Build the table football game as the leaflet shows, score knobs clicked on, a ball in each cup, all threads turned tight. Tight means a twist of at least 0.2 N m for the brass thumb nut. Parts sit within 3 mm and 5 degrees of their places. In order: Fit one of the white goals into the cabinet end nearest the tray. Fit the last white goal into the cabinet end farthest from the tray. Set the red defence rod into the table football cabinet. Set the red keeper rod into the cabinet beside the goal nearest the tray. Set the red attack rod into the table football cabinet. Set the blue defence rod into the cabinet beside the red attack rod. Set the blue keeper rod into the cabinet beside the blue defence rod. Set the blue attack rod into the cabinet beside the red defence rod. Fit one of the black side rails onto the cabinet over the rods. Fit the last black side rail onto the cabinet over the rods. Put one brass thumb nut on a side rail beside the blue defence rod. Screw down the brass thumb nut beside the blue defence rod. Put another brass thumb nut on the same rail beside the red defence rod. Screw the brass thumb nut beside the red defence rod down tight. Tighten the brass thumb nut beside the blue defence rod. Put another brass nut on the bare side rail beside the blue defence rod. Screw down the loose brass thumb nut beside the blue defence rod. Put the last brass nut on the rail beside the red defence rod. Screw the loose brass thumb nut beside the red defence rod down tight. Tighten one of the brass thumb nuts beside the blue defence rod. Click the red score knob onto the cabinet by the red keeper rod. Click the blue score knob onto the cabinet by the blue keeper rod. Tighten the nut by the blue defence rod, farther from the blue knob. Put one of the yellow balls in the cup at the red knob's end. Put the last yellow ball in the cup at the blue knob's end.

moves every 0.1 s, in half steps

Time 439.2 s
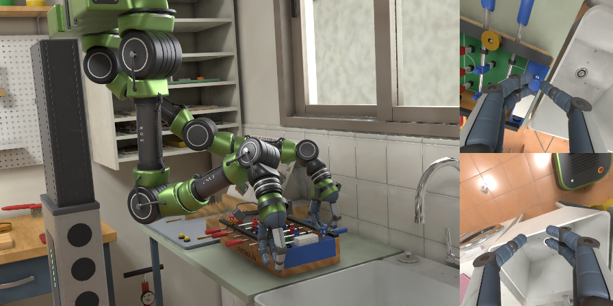C507 R520597521500600500476500597031t500476645i512524646m488524646e446572579 L567614640495600504568506427009t500513644i512486646m488487646e474537662

hold
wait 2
L495500504503500503500
L495502504
L495504504503500503500
L497504503
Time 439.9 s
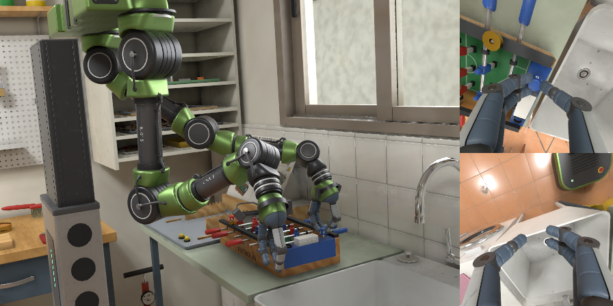C507 R520597521500600500476500597031t500476645i512524646m488524646e446572579 L567615640493600505568508427009t500513644i512486646m488487646e475536662

L497506503
L497506500
L496508501
L496510501
L497512503
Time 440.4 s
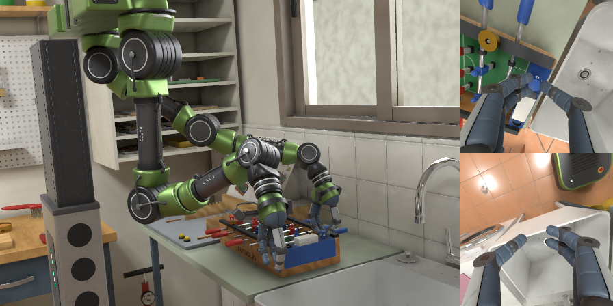C507 R520597521500600500476500597031t500476645i512524646m488524646e446572579 L567617640493600505568508427009t500513644i512486646m488488646e477534662

L497510503
L496506501
L496502501
hold
hold
L495506504
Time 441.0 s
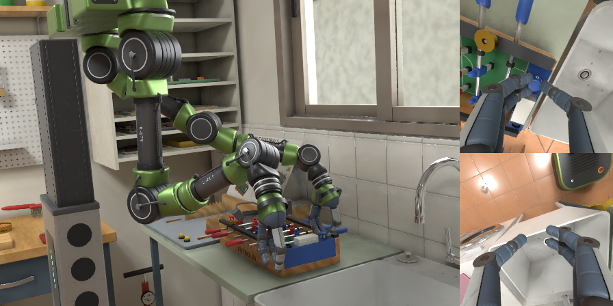C507 R520597521500600500476500597031t500476645i512524646m488524646e446572579 L567618640493600505568508427009t500513644i512486646m488488646e478532662

L495510504
L494514502
L494516502
L495518504
L495522504
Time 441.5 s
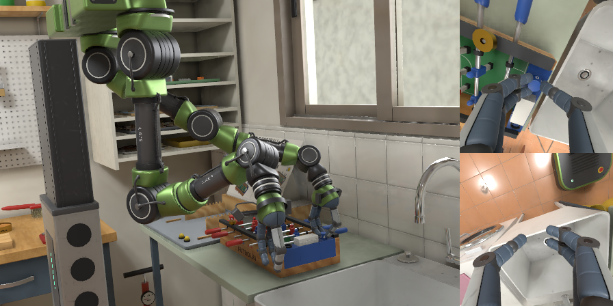C507 R519597521501600500476500597031t500476645i512524646m488524646e446572579 L567619640494600505568508427009t500513644i512486646m488487646e480529662

Lt500473484i500523489m500523489
hold
hold
hold
hold
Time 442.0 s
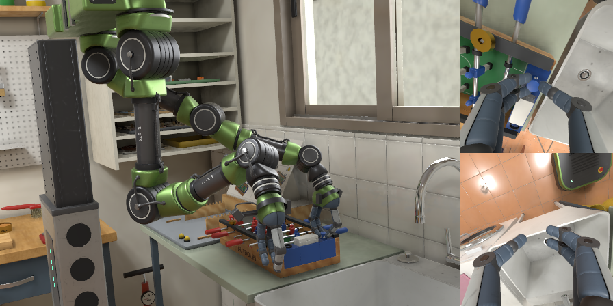C507 R519597521501600500476500597031t500476645i512524646m488524646e446572579 L567619640494600505568508427009t500511642i512485646m488485646e482526661

L494514505
L494506505
L494500505
L492498506t500481490i500519492m500519492
L494496505t500493497i500507498m500507498
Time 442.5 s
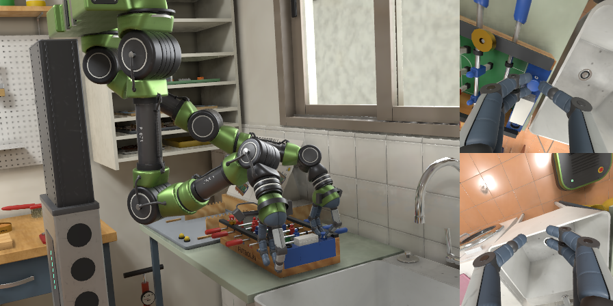C507 R520597521500600500476500597031t500476645i512524646m488524646e446572579 L567619640493600505567509427009t500512643i512485646m488486646e479531661

Lt500501500i500499500m500499500
Lt500501500i500498500m500498500
Lt500502500i500496500m500496500
Li500496500m500496500
Lt500501499i500497500
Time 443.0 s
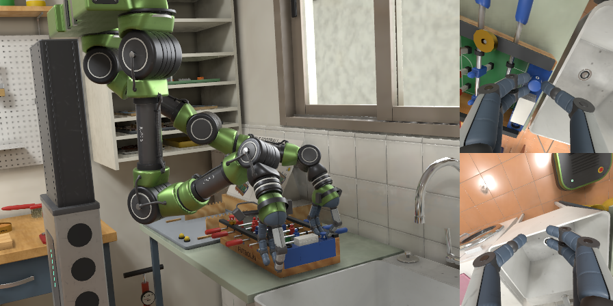C507 R520597521500600500476500597031t500476645i512524646m488524646e446572579 L567619640493600505568508427017t500516643i512481646m488482646e478532662

hold
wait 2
L496494501
L496482501
L493468501
L479458500
